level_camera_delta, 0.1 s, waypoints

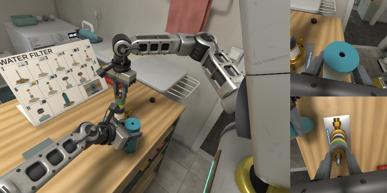R -54 403 499, 0 100 0, -86 0 51, 31. L 14 463 372, 64 50 59, 68 0 -74, 58. Base. Camera 584, 8 63 78, 99 -13 0

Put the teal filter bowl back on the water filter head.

R501500500500524500469 L499500499501499499490 B500500500
